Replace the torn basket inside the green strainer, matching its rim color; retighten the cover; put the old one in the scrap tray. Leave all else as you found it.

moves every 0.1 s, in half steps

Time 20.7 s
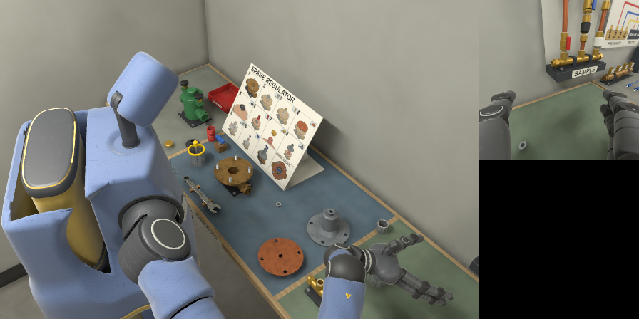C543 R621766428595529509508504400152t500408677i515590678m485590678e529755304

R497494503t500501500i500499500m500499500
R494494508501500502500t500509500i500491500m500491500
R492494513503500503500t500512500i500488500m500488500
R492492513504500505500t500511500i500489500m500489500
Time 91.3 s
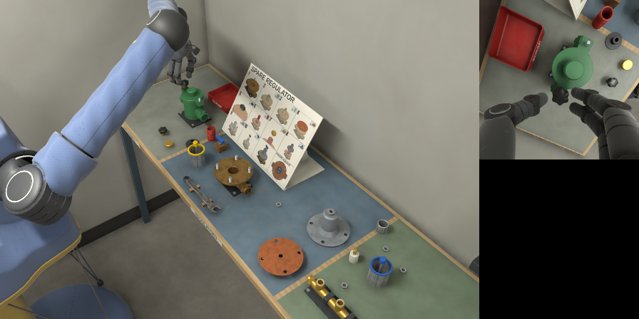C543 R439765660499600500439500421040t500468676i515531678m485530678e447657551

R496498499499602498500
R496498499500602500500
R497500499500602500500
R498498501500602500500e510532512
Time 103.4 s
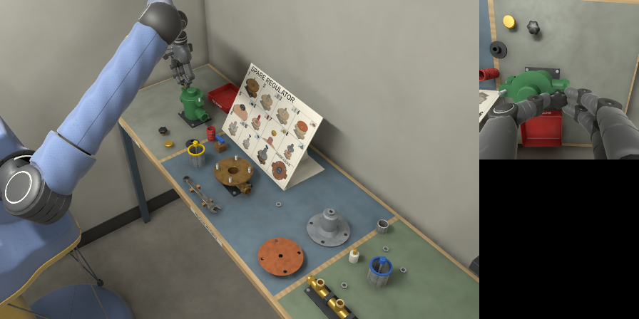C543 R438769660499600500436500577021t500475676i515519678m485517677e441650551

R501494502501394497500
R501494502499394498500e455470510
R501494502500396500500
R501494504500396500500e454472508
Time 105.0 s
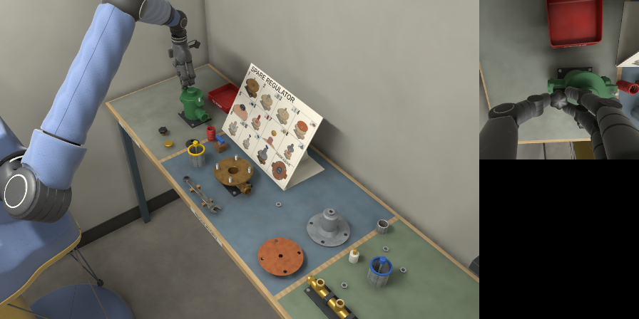C543 R439769660500600499557499418020t500475675i515519678m485517677e420635553

R497494503503404501500e505506503
R497494503502404499500e505506503
R497494503502406499500e508508504
R497494503501406502500e508508504
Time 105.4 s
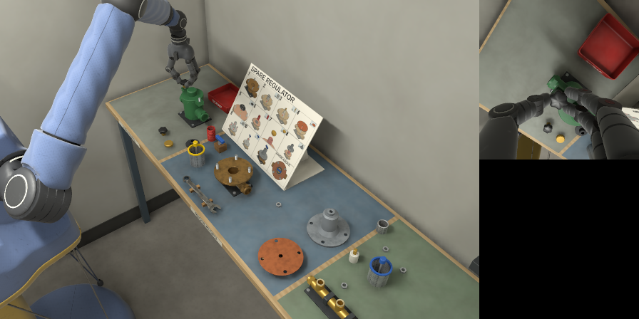C543 R439769660501600500597499475020t500475675i515519678m485517677e420634553

R496494501501404502500e506508504
R496494501501404502500e505508503
R496494501501426502500e506510504
R496494501501464502500t500538480i500466483m500469484
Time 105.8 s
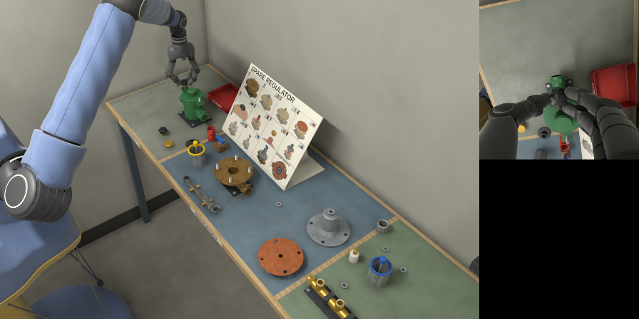C543 R439769660500600500592500540021t500475675i515519678m485517677e420634553

hold
hold
R496492501t500530486i500474488m500476489e508512506
Rt500511497i500491497m500491497e514514506
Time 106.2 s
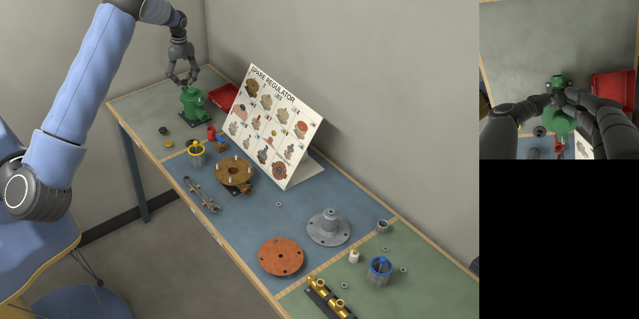C543 R439769660500600500590500544021t500475675i515519678m485517677e421634552

R496490501t500499500i500501500m500501500e514514504
R496486501500504500500t500498500i500502500m500502500e514514504
R496484501500522500500t500498500i500503500m500503500
R496484499500546500500t500497499i500503499m500503499
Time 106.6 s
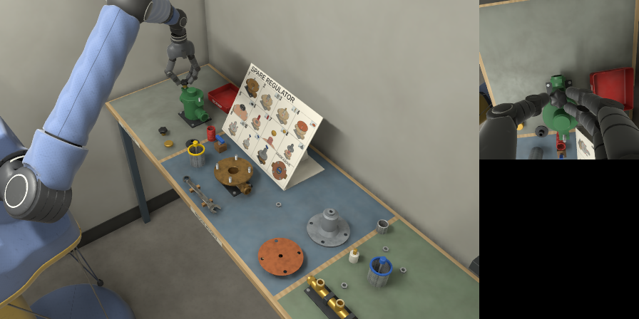C543 R439767660500600501593500537027t500472676i515522678m485521678e424635551

R496490499498574501500t500493500i500509500m500510500e518520505
R498494501498594501500t500495500e527528506
R496498501500604500500t500499501
R498500501499606498500
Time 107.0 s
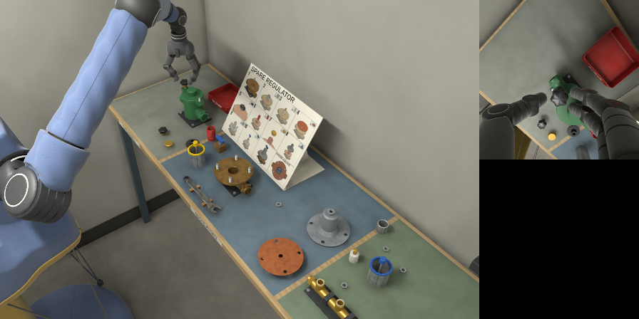C543 R438765661499600500596501473041t500466676i515530678m485529678e430639551

R498498501499604498500
R496498501500604500500
R497498499500606500500
R497498499499606498500
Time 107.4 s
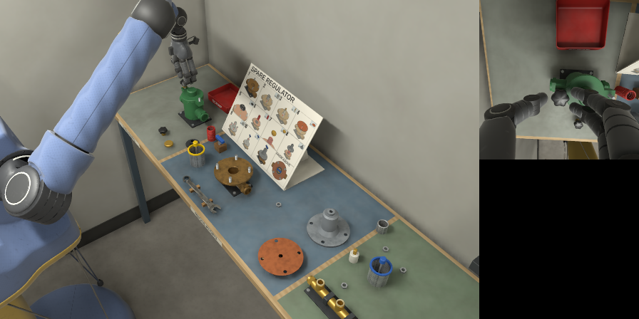C543 R439765661500600501548501412040t500468677i515530678m485530678e439647551

R496498501499604498500
R496498501500604500500
R497498499498606501500
R497498499498604501500e518540511
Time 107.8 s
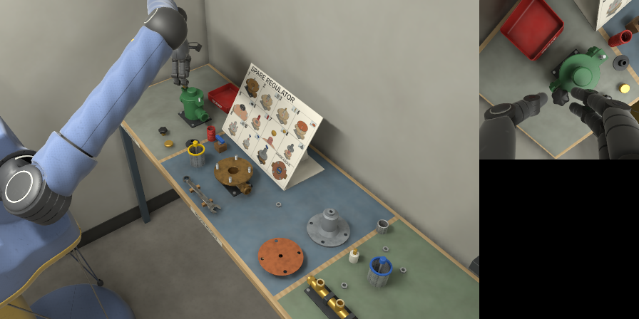C543 R439765660500600500471500404040t500468677i515530678m485530678e446656551

R496498501500602500500
R496498499499602498500
R497500499499600498500
R497498499500600500500e512534511
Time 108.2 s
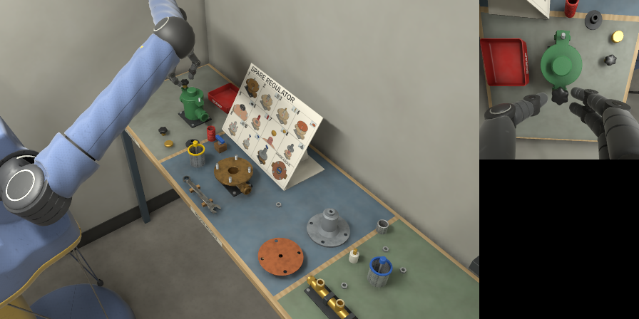C543 R439765661500600500413500451040t500468677i515530678m485530678e451663552

R497498499500600500500
R497498499500600500500
R496498499500598500500
R496498499498598501500e503526510
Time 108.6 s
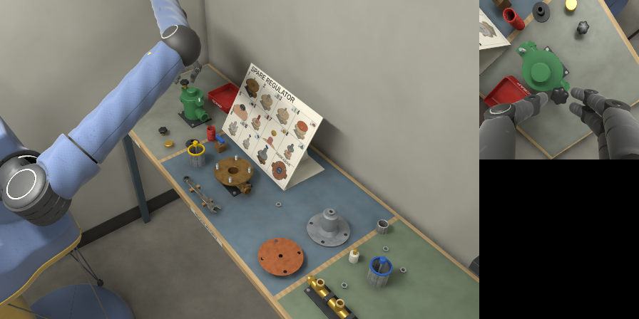C543 R439765660500600500403500525040t500468677i515530678m485530678e454670552

R496498499498596501500e499516509
R496498499500596500500e498510507
R497498499499596498500e497508505
R497498499500596500500e497504505
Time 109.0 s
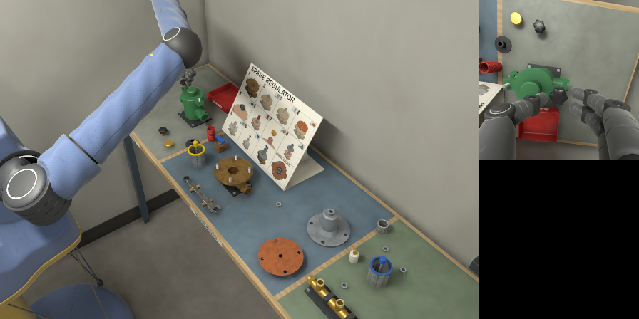C543 R439765660500600500444500583040t500468677i515530678m485530678e454671553

R496498499500596500500e497504505
R496498499500596500500e497506505
R496498499500594500500e496504506
R496502499500584500500e490490503
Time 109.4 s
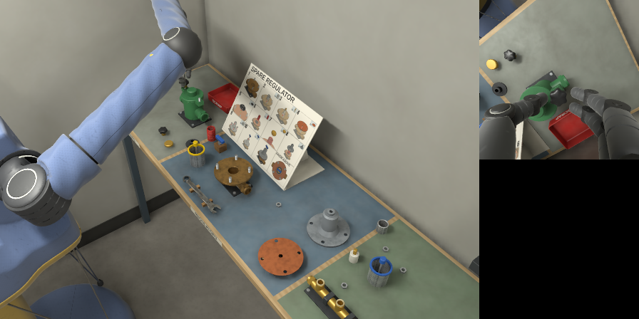C543 R439766660500600500513500599040t500468677i515530678m485530678e454671553

R498508501500570500500e484478503
R498506501500542500500e487484504
R496500499
hold
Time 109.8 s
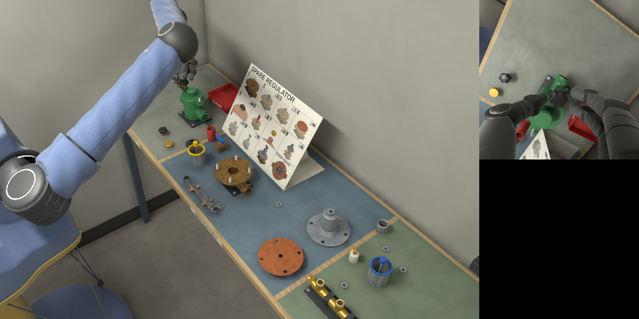C543 R439767660500600500545500589040t500468677i515530678m485530678e452667552

hold
R498500501t500504500i500497500m500497500e493498504
R498504501t500505500i500495500m500495500e491496505
R497502499t500505500i500495500
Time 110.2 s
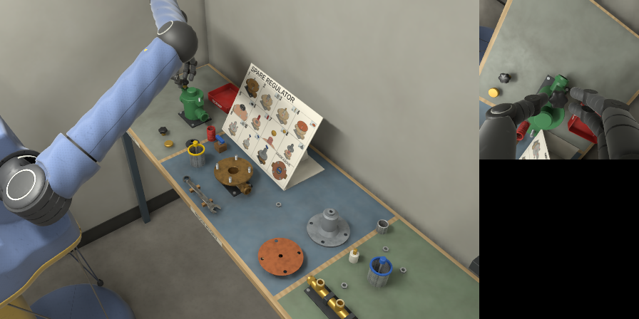C543 R439768660499600500544500590036t500470677i515528678m485528678e452665552

R497502499t500499500i500495500m500495500
Rt500499500i500495500m500495500
R498498501499498498500i500495500m500495500
R498496501499486498500i500495500m500495500
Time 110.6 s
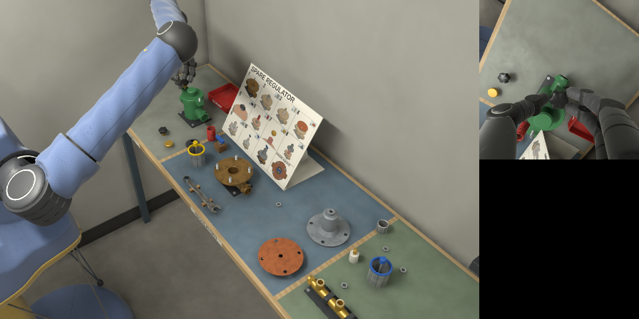C543 R439768660500600500544500590030t500470677i515522678m485522678e451665552

R496496501500466500500i500495500m500495500
R497496499500436500500i500495500m500495500
R499496498500410500500i500495500m500499500e483474499
R497496499500398500500t500507498i500495498m500496498
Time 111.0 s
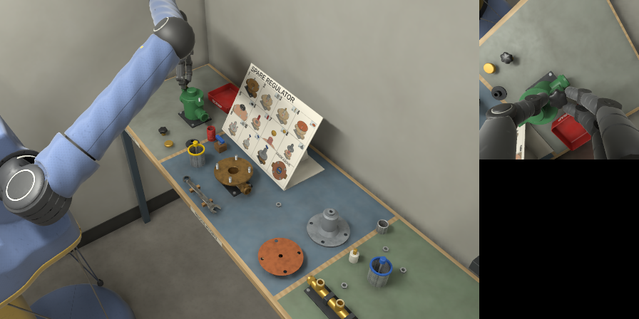C543 R439768660500600500501500600027t500470677i515520679m485518678e449661552

R495498497500396500500t500524491i500482492m500484493e473468502
R497498499500396500500t500537482i500470485m500473487
R497496499500396500500t500540479i500466483m500470485
R497496499500394500500t500540479i500465483e470468503
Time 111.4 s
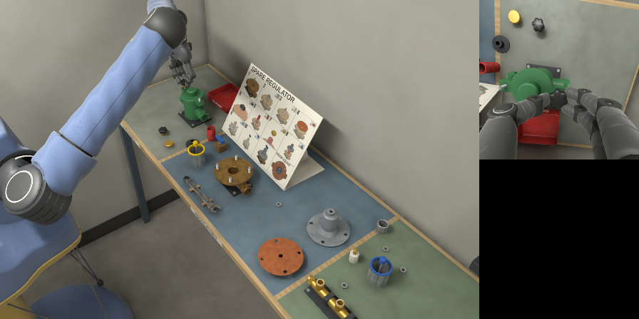C543 R439768660500600500430500571020t500474675i515519678m485515676e444654552

R499496498500392500500m500472486
R500494500500392500500t500538480i500465482e461466504
R500494500500390500500
R500494500502390499500
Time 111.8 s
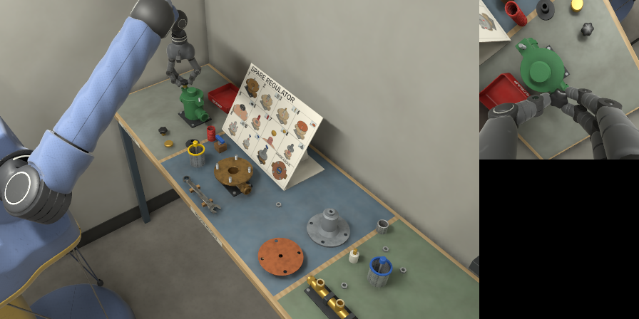C543 R438768660499600500400499497020t500475675i515520678m485515676e436645552

R500494500502392499500e456470508
R501494502501392497500
R501494502501390497500
R501492502502392499500
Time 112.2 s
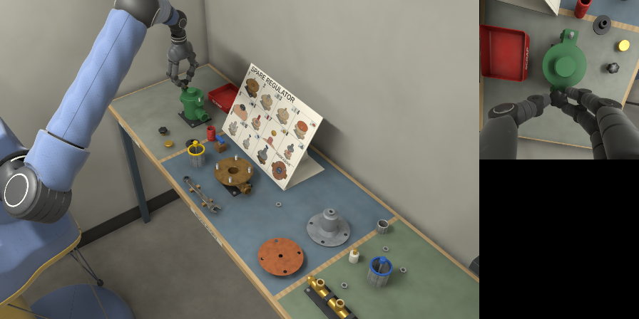C543 R438768660500600500434499425020t500475675i515520678m485515676e427638552

R503492501502398499500
R501492504502402499500
R501492504502404499500e482496508
R501490504502404499500e499504504
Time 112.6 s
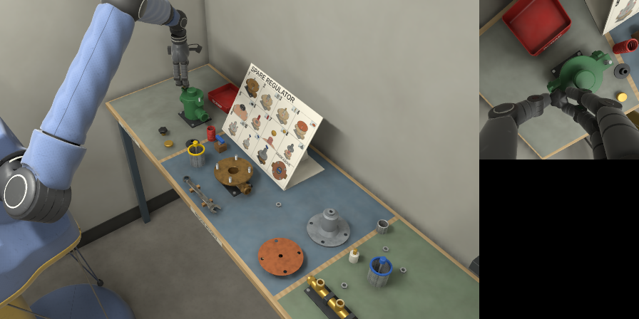C543 R438768660499600499503499400020t500475675i515520678m485515677e420634553

R501490504502406499500e503506503
R499490504502406499500e501504504
R499490504502404499500e503504503
R497494503502404499500e503506503
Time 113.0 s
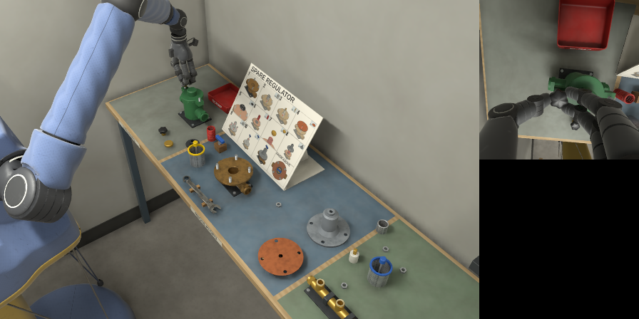C543 R439767660500600499568499427020t500475675i515520678m485515676e420634553

R497496503502430499500
R497496503502468499500
hold
hold
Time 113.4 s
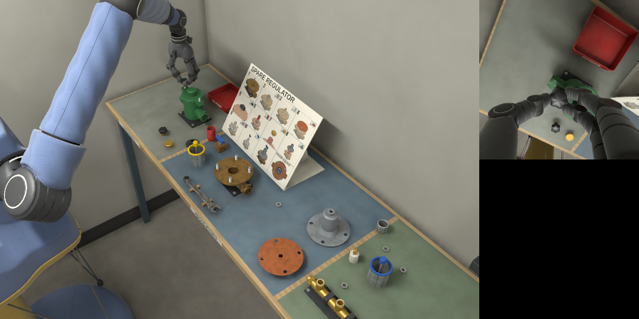C543 R439767660500600500588500453020t500475675i515520678m485515676e419633553

R497480503e518510498
R497462505e525508494
R492444507501508502500e522504491
R480440509500518500500t500533484i500467484m500475489e520510498
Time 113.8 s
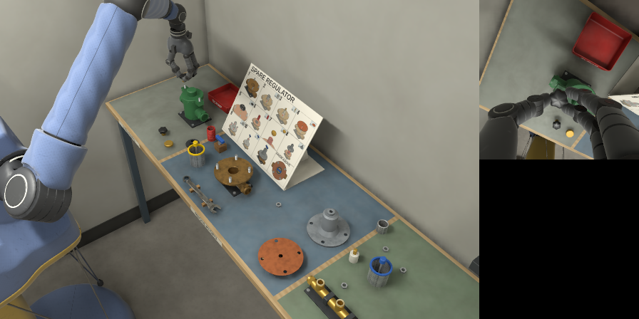C543 R438761661500600500587500451020t500475675i515520678m485515676e422633550

R455470523500544500500t500528488i500471487m500479491e531546519
R429514535500570500500t500530486i500469486m500478490e539586549
R419550543498580501500t500534483i500466484m500475488e524598562
R420564540497578499500t500538480i500464481m500472486
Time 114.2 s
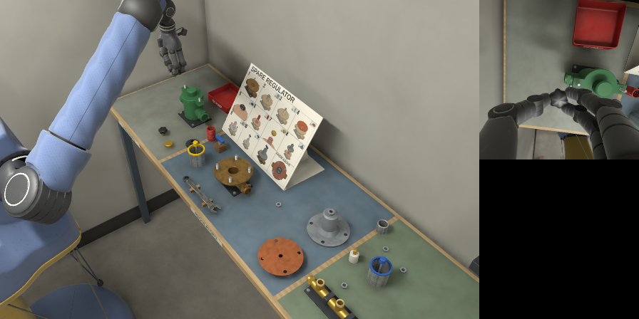C543 R426761667499600500557501418020t500475675i515520678m485515677e429646557

R425570534499572498500
R430574531501566497500
R449578525500550500500
R465584515500534500500
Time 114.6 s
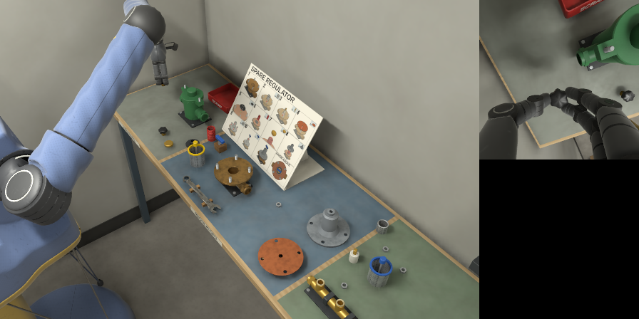C543 R412778674500600499513499401020t500475675i515520678m485515677e428662567

R483578507502518499500
R492568501
R497554499
R497544499t500536482i500465482m500473487
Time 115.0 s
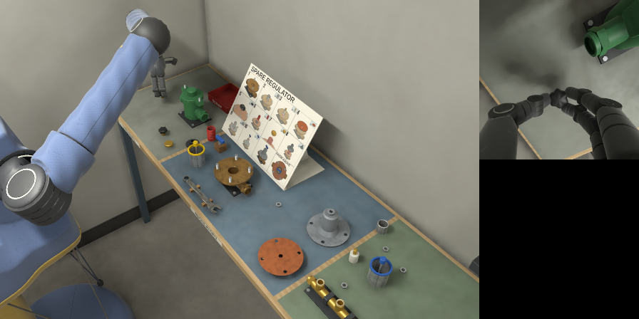C543 R410793676500600500505500400020t500475675i515520678m485515677e430672571

R499532498t500531486i500469485m500477490
R497522499t500526489i500472488m500481492
R497510499
hold
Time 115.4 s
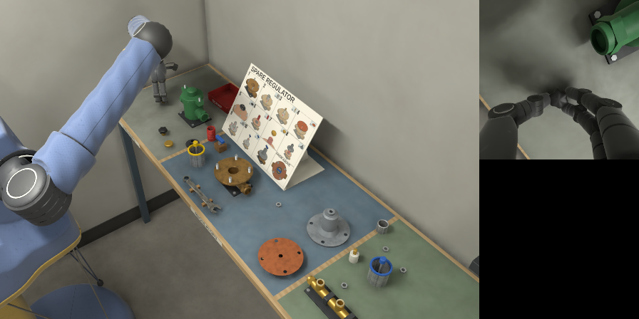C543 R410799676500600500505500400020t500475675i515520678m485515677e430676572

Rt500531486i500469485m500478490
Rt500535483i500466483m500475488
Rt500528488i500473488m500479491
Rt500510497i500490497m500493498
Rt500499500i500501500m500501500
Rt500498500i500502500m500502500
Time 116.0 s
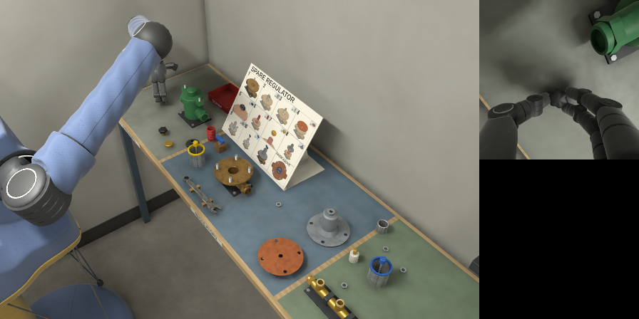C543 R410799675500600500505500400022t500473676i515520679m485515677e431676572

Rt500497500i500503500m500503500
Rt500497500i500504500m500504500
Rt500487500i500516499m500518500
Rt500489501i500513500m500517501
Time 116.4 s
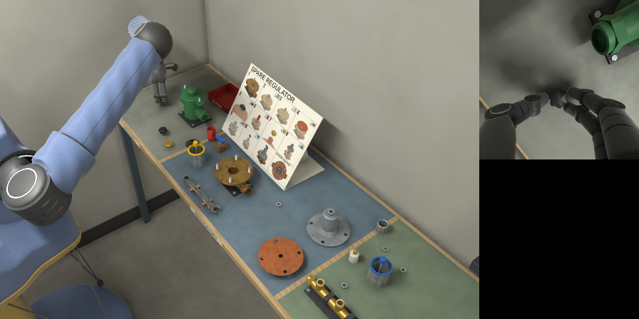C543 R410799676500600500505500400034t500468676i515526678m485522677e431676572

Rt500494501
Rt500501501i500503500
R499494498
R500480500
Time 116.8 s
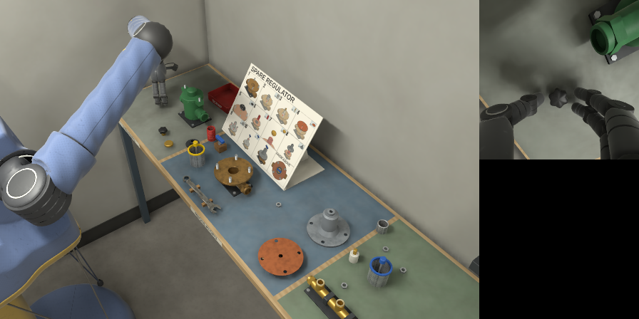C543 R410799675500600500505500400050t500463677i515536678m485535678e431676572

R498460501
R497436499
R499420496
R506406492498506501500
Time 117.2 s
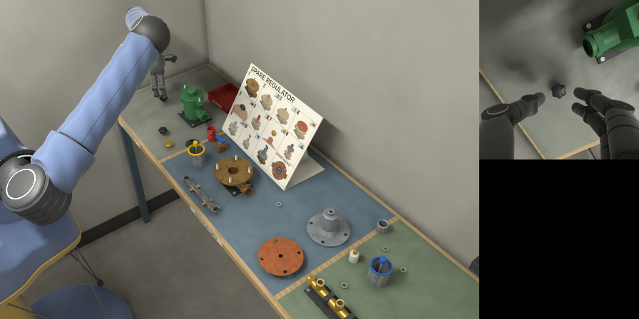C543 R410787675500600500505500400049t500463677i515536678m485535678e430668570

R517402486498516501500
R539410471500532500500
R559426454500548500500e546468454
R574444443500558500500e559476448
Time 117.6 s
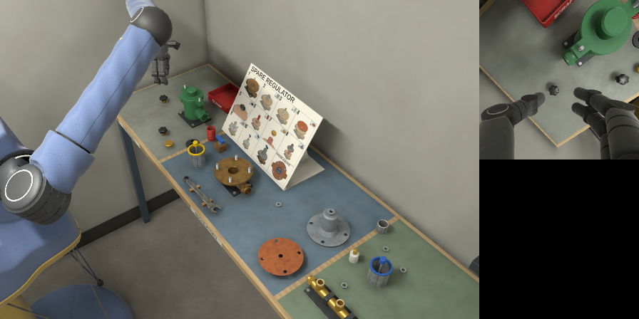C543 R418768670500600501482501402049t500463677i515536678m485535678e435658561

R579458437498564501500e553470443
R575466440498564501500e550476446
R570468444498560501500e549488451
R562474451498552501500e536484455
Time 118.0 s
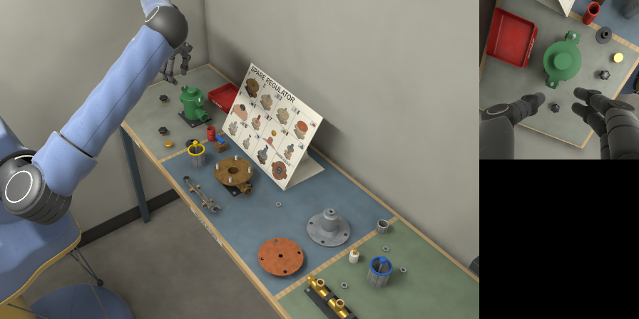C543 R435760657500600501440500420049t500463677i515536678m485535678e448653548

R555484455498546501500e526484462
R542496466499538498500
R531508473499528498500
R517516486498516501500
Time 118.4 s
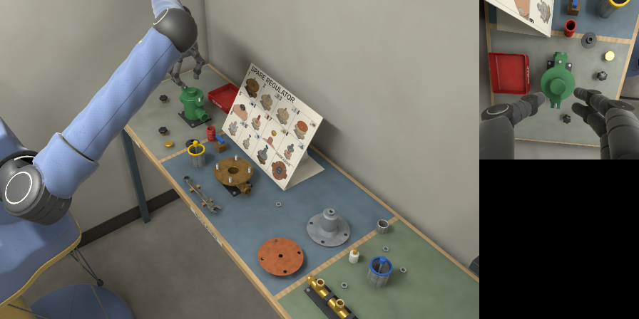C543 R445759649500600501419500441049t500463677i515536678m485535678e454651540

R504516494
R497510499
R496504499
hold
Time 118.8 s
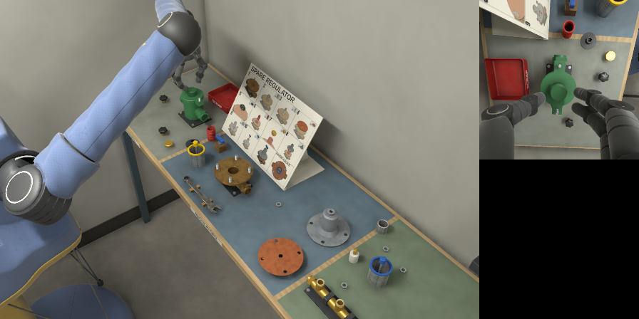C543 R446762648499600500418499443049t500463677i515536678m485535678e456653540

hold
hold
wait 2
R498512501
R500526500
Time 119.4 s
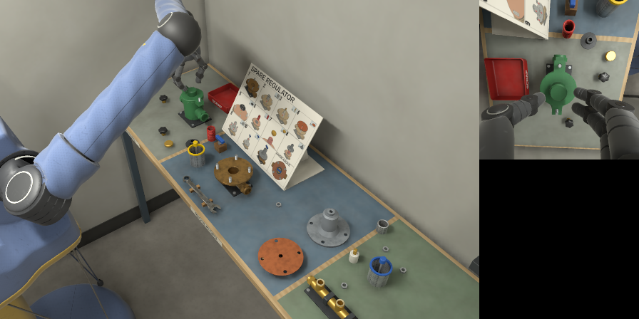C543 R446763648500600500418499443049t500463677i515536678m485535678e456653540

R502532499
R502528499
R499524498501500497500
R497516499
